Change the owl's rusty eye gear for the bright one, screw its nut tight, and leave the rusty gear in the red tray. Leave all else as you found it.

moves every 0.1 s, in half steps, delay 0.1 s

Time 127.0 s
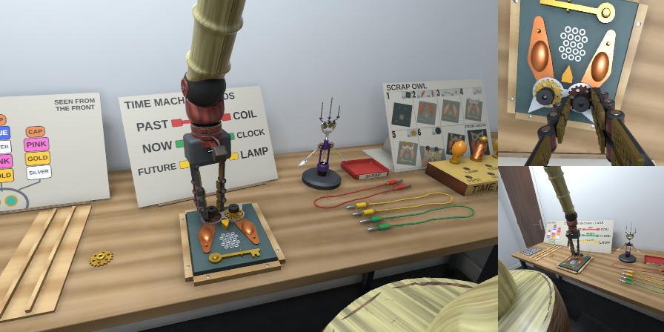C526 R480597394500600499404500473031e513446338

R502496499501610502500
R503496498500610500500
R503498498500610500500
R502498499500610500500
R502496499500610500500
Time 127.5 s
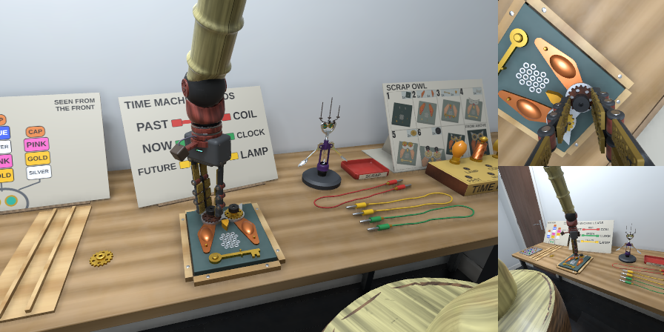C526 R480597394500600500422500562031e513446337

R502496499500612500500
R502496499500612500500
R502496499502610499500
R502496499502602499500
R502498499501564502500
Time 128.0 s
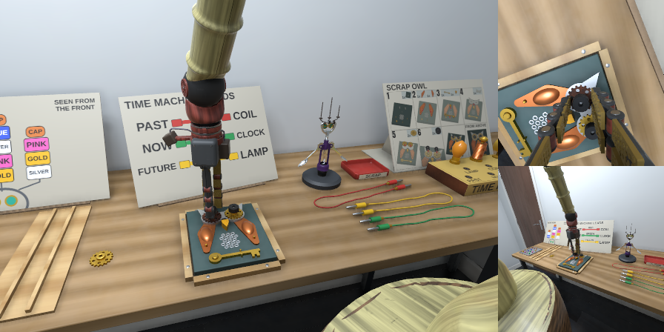C526 R480597394501600500523500597031e513446337

R503498501501522502500
hold
R502496499500500500500
hold
R502496499500500500485
hold
R502498499500498500500
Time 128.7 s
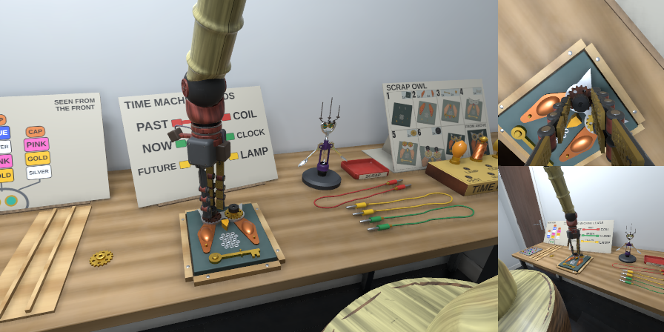C526 R480597395500600500533500595031e513446337

R502498499500496500500
R502496499500494500500
R502496499500482500500
R503496501500464500500
R503496501500434500500
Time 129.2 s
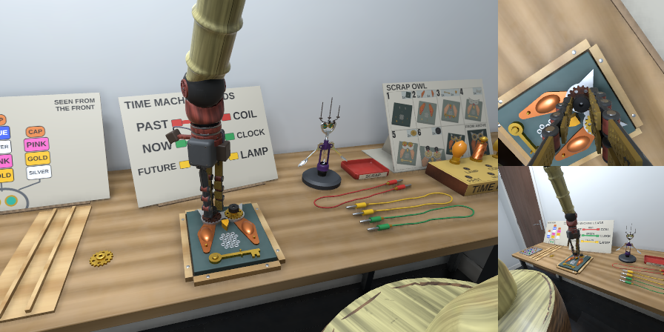C526 R480597394500600500522500598024e513446337

R503496501500406500500
R503496501500394500490
R503496501500392500500
R503496501500392500500
R503496501498392501500
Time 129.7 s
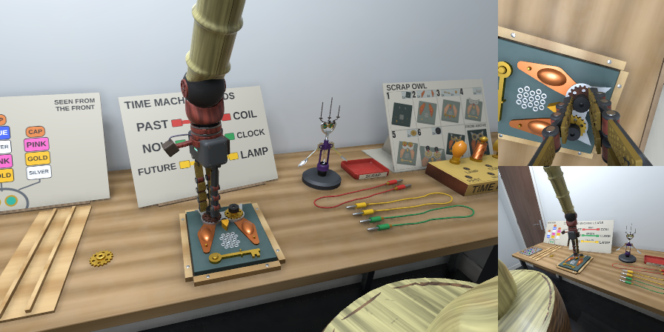C526 R480597394500600500437500578023e513446337

R503496501498392501500
R502496499500394500500
R502496499500394500500
R502496499500392500500
R502496499500392500500
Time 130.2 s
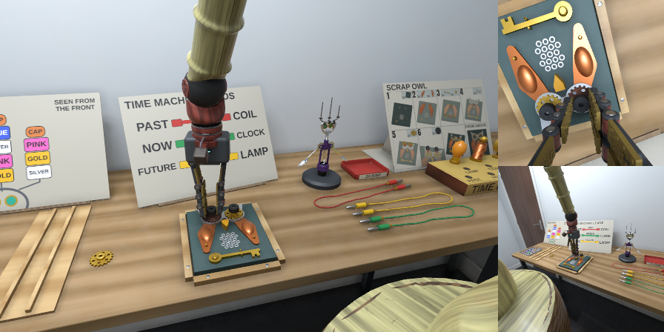C526 R480597394500600500401500488023e514446337

R502496499500392500500
R502496499500392500500
R502496499500392500500
R502496499500392500500
R502496499500392500500
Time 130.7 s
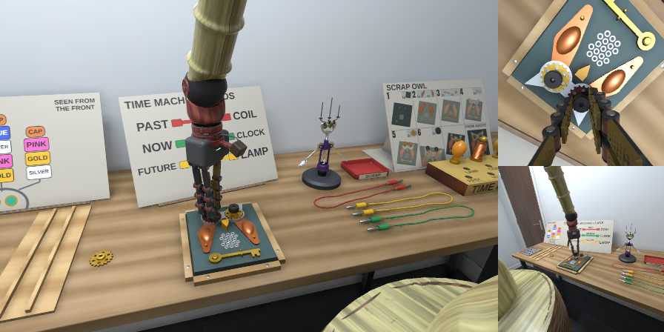C526 R480597394500600500458500409023e514446337

R502496499500392500500
R502496499500392500500
R502496499500392500500
R502496499500394500500
R502496499499394498500
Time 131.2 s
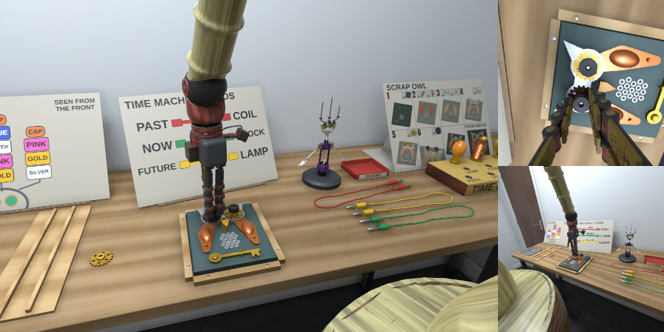C526 R480597395500600500563500423023e514446337

R502496499499392498500
R502496499500392500500
R502496499500396500500
R503494498500422500500
R502490499500452500500
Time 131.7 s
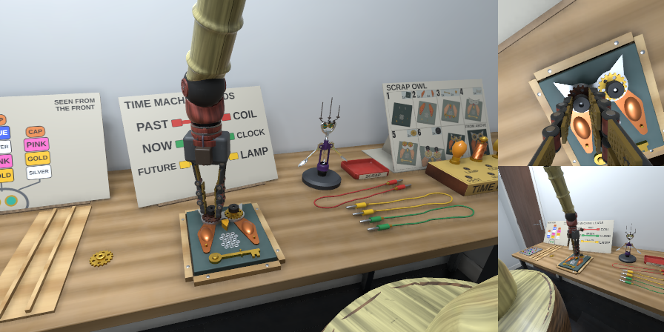C526 R480597394500600500600500499023e513446337

R502490499500476500500
hold
hold
hold
R491480489
R474466476
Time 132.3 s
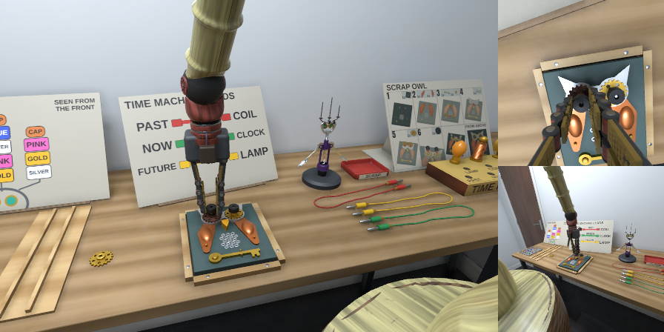C526 R480596394500600500599500515023e514445337

R449470457
R430486438
R421494432
R421502435
R428520440
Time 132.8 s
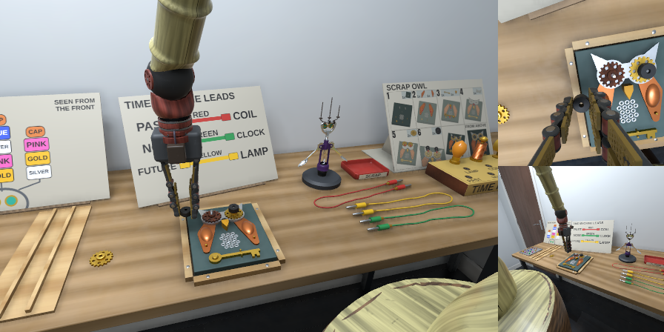C526 R465591382501600500599499515023e507442328

R440540449
R463560467
R486570486
R499556496
R504532499
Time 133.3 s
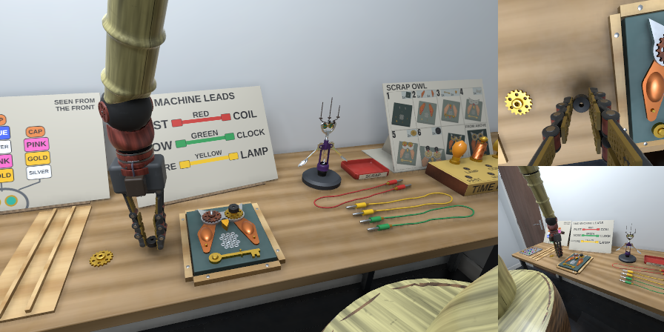C526 R451604371501600500599499515023e495450327

R504510499
hold
hold
R503500501500500500510
R503500501500500500507
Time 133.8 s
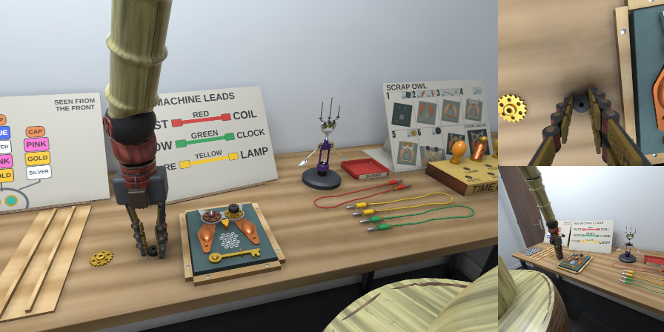C526 R451608371500600500599500515023e494453328

hold
hold
hold
hold
hold
hold
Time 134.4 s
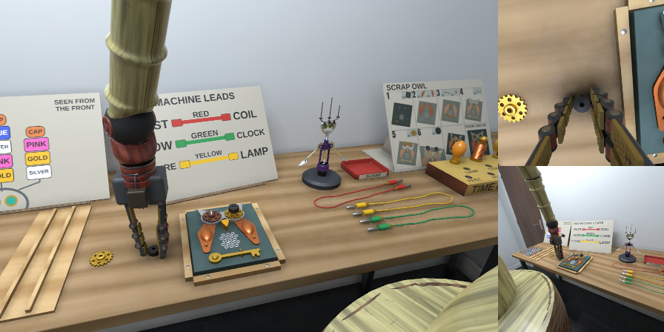C526 R451608371500600500599500515030e494453328

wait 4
R504486499500502500500
R506458501500506500500
R514428510501514502500
R532414522500524500500
R553428539500534500500
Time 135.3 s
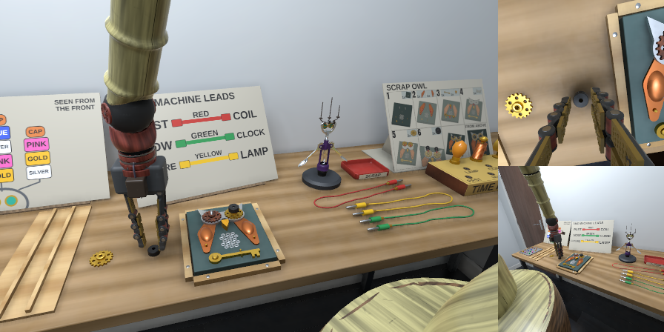C526 R452600372500600500600500510030e498447326

R573460555500540500500
R585488566499542498500
R588498571499542498500
R578510563500536500500
R564530549502526499500
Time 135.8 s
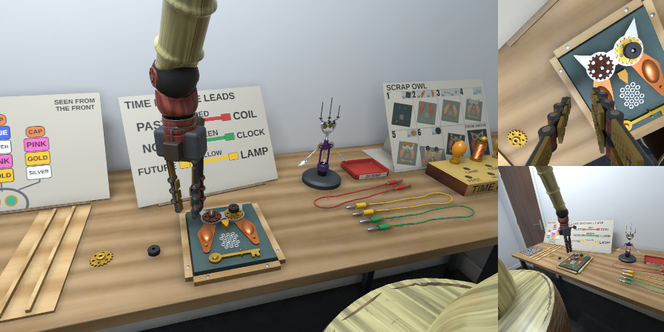C526 R473591389500600500595500470030e512442333

R543540529501516497500
R519536511
R504524502
hold
hold
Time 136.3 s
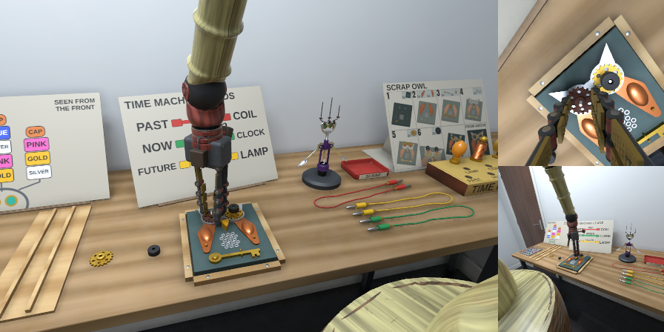C526 R480599395500600499592499461030e513447338

hold
hold
R502498499501500502482
hold
R503498498500500500500
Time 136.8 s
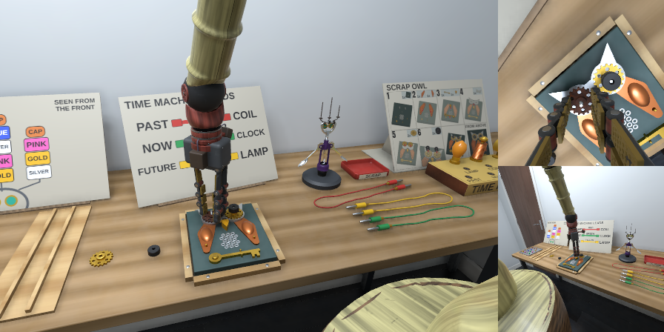C526 R480599394500600500592500461030e513447338

hold
hold
hold
hold
R503496501
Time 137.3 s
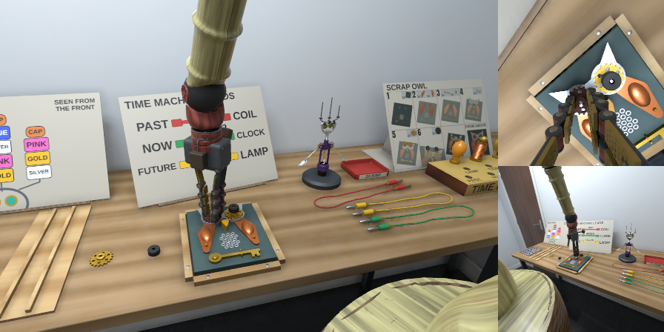C526 R480600394500600500592500461016e513447338

hold
R502496499500500500496
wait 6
R502490499
R502476499
R504458499500502500500
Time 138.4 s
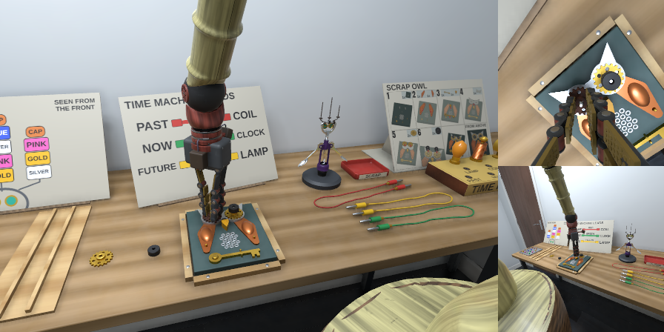C526 R480599394500600500592500461015e513446337

R508440502500506500500
R526428507500510500500
R549420513500512500500
R570424518500516500500
R585434523499520498500
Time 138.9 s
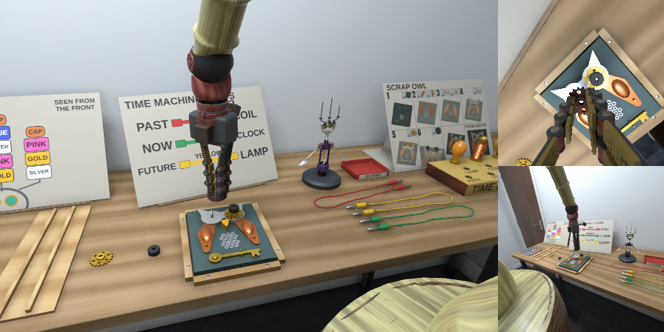C526 R485583396500600501589500455015e520437332

R593444527499522498500
R594454529499524498500
R597460529499526498500
R599466533499526498500
R600470534500526500500
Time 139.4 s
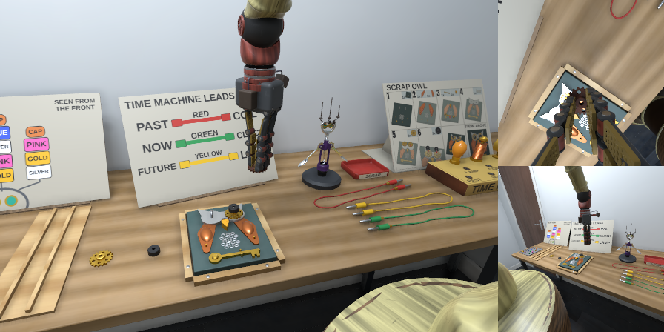C526 R512568404500600500576500435015e536429329

R600476534502528499500
R601480536501530497500
R601482536501530497500
R601484536501530497500
R599486537501530497500
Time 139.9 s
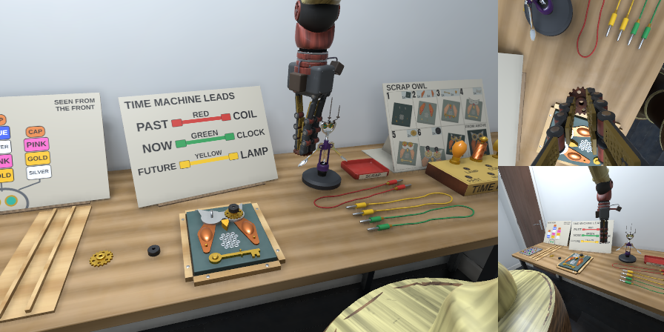C526 R536563413499600500559500419015e546428331

R598490538500530500500
R598492538502532499500
R597494541501532497500
R595498545501530497500
R589504551502530499500
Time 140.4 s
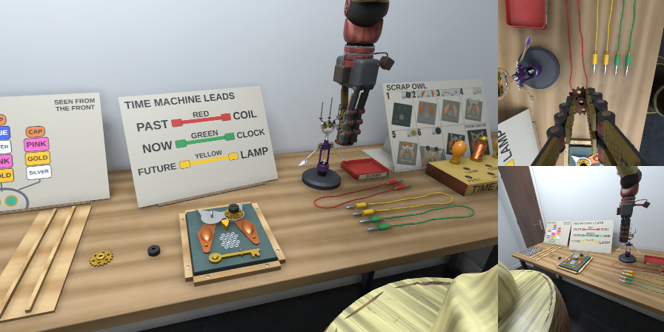C526 R563562424500600500533500405015e558432338

R587510555502530499500
R582516561502528499500
R573526567502528499500
R561536573503526498500
R549544578503526498500
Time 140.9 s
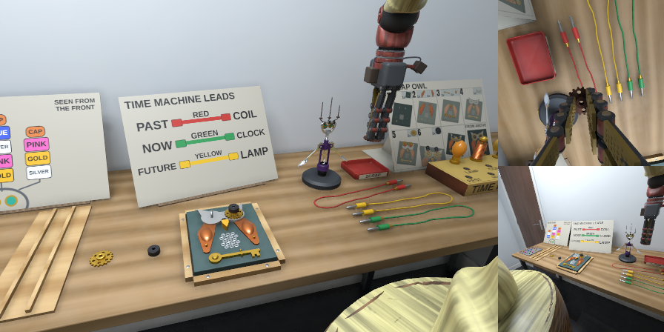C526 R587566440499600499506499400015e569445351

R538552578503524498500
R531560575502522499500
R525568570502520499500
R522576562503520498500
R516574545503518498500
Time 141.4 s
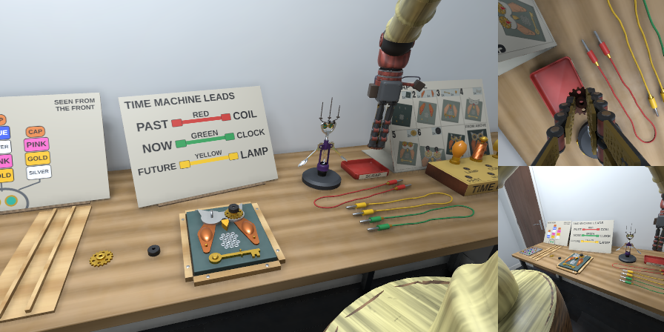C526 R598582462500600498484498401015e576471368

R508564523504514499500
R501540509504508499500
R496516498
hold
hold
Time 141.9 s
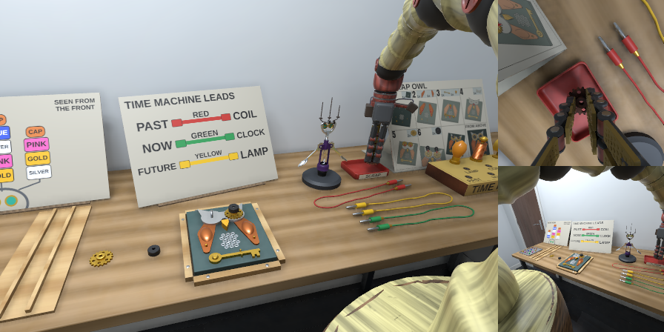C526 R601597468500600500473500404015e578486373

R499496498
R495502503
R487512509
R484524508
R489536502
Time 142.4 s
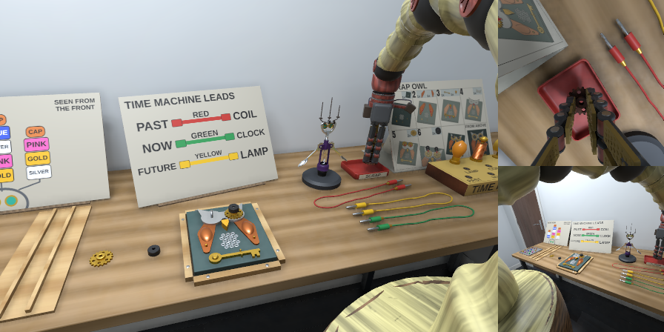C526 R599598470500600500473500404015e577489374

R497532499
R499520496
R499506496
R499498496
R499496496
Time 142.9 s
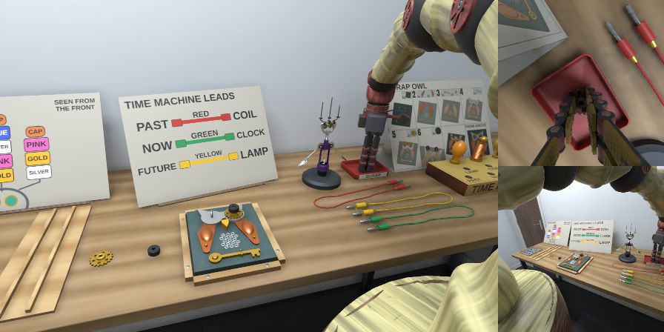C526 R598606471500600500473500404015e577495376

hold
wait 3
R498496494
R497494492
hold
hold
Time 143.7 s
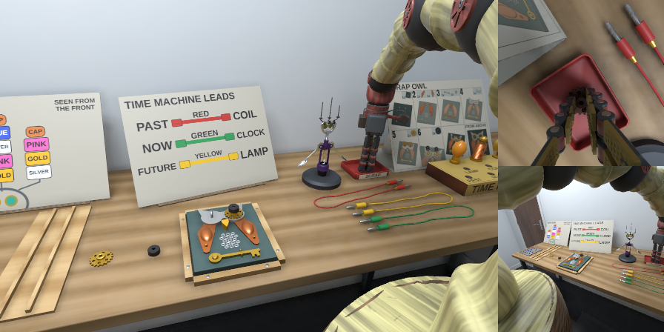C526 R598606470500600500473500404015e577494376

hold
R499496498500500500514
hold
R499496496
hold
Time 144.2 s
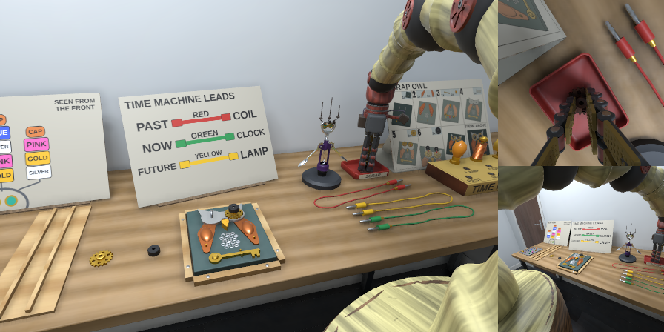C526 R598606471500600500473500404015e577494376

hold
hold
hold
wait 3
R499492496
R499468496
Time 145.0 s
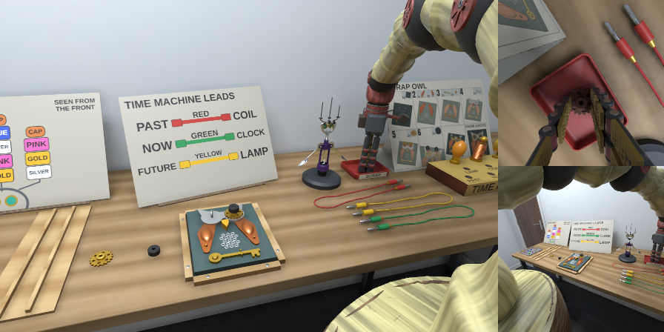C526 R598606470500600500473500404030e577494376

R497436492500498500500
R492408481502494499500
R486398464500490500500
R478400445500488500500
R473412434498486501500
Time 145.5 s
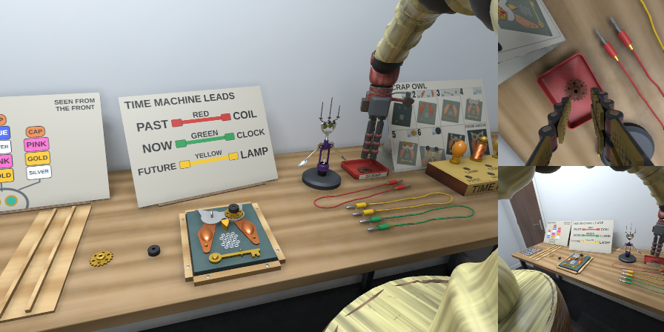C526 R596589467501600501477501403030e575478371

R469420425498484501500
R466428420498484501500
R456436416497484499500
R446444418497482499500
R432456420497480499500
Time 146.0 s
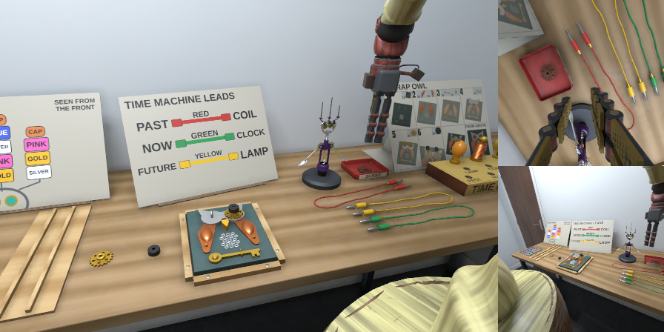C526 R587569447501600501491501400030e569449355

R423468424497480502500
R415478430497480502500
R411482435498478501500
R408488438498478501500
R406492438497478499500
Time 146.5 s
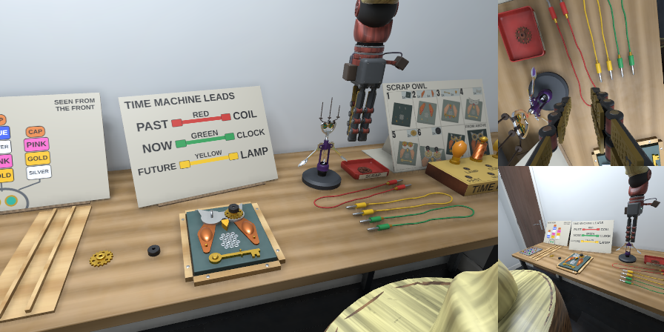C526 R566561428500600501510501401030e559434339

R403496442498478501500
R403498445498478501500
R402502447498476501500
R401504448498476501500
R399506450498476501500
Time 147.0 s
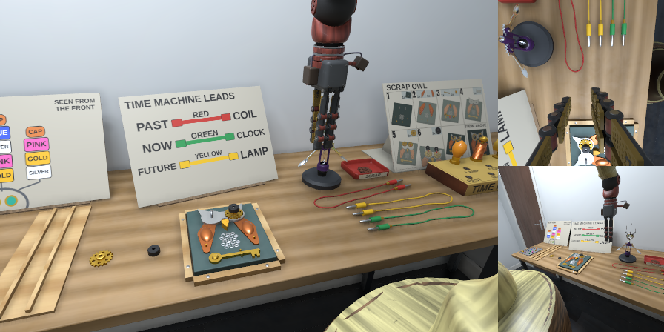C526 R540561413501600501531500405030e547427329

R398508452499476503500
R400508454499476503500
R401510453498476501500
R400510454498476501500
R400512454499478503500
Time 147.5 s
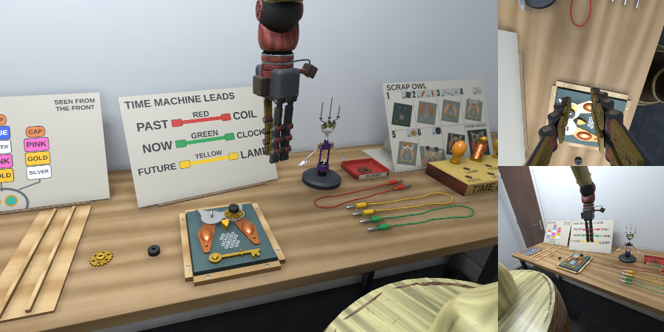C526 R513564400501600500551500414030e536426324

R400512454499478503500
R401512456499476503500
R399514457499478503500
R399516457499478503500
R400518458499478503500
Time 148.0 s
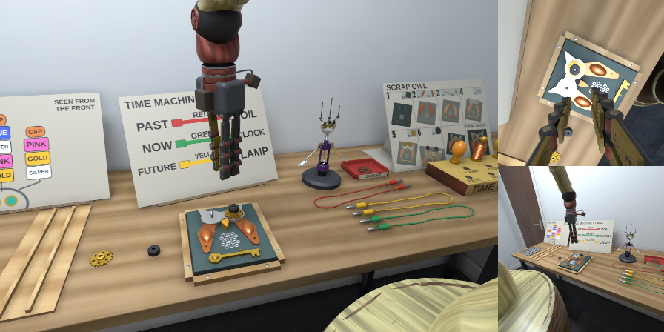C526 R485568388501600500568500427030e523428321

R400520458499480503500
R401522460499480503500
R402524462499480503500
R402530462498482501500
R403534463499482503500
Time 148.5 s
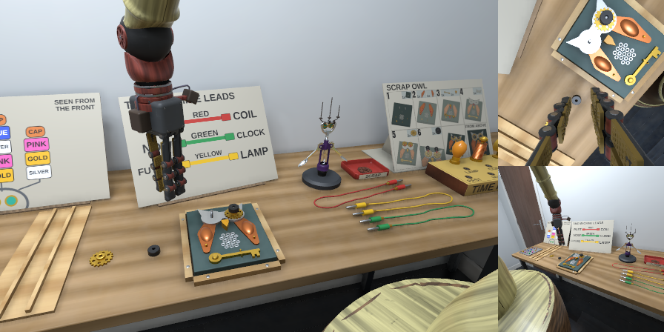C526 R458575377501600500581499442030e509433320

R407542468499484503500
R411548471501484502500
R415558473501486502500
R420562474499488503500
R445560482499490503500
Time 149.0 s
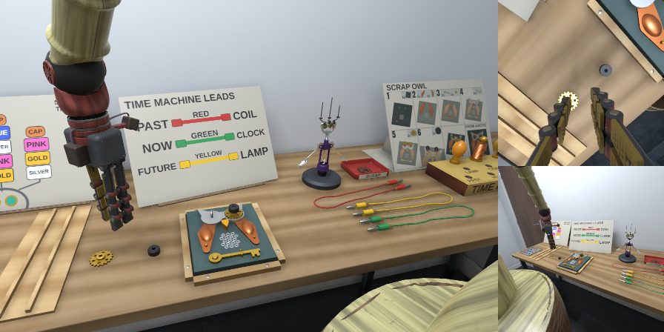C526 R430589368502600500590499456030e488449321

R470552491499490503500
R491530497
R500508500
hold
R502496499501500502500
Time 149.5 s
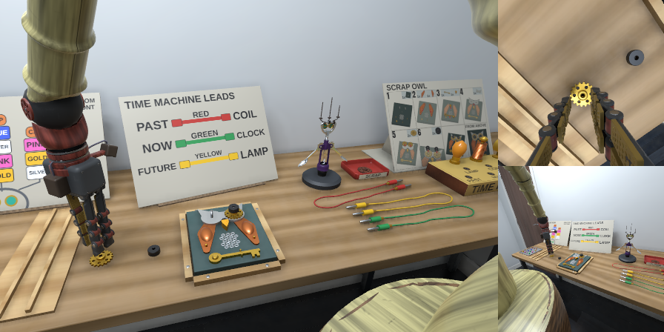C526 R424599366501600500592499461030e483454322

hold
R502500499
R503516498
R507532496
R507534496
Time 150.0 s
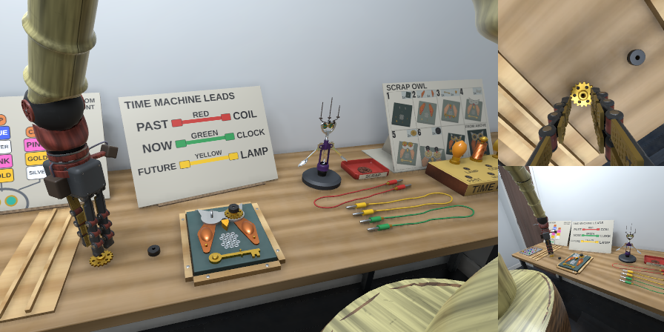C526 R424600366500600500592500461030e483455322

R503522498
R502510499
hold
R504496499
hold
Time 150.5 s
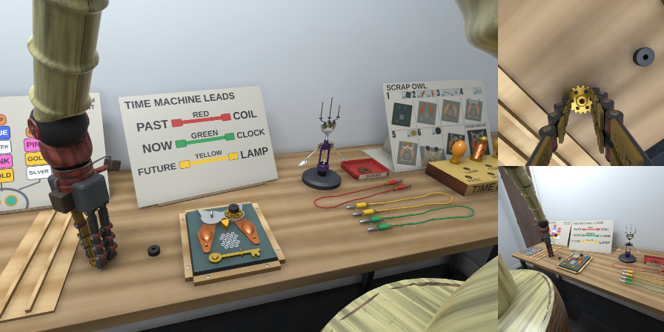C526 R424607365501600500592500461030e481459323

hold
hold
R503496501
R504496502
R504496502
hold
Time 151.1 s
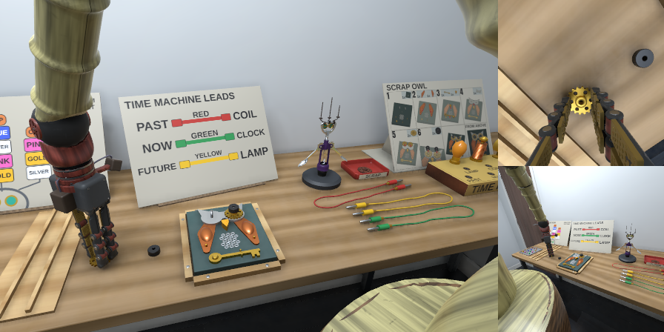C526 R424607366500600500592500461030e481459323

hold
R502496499500500500483
hold
hold
hold
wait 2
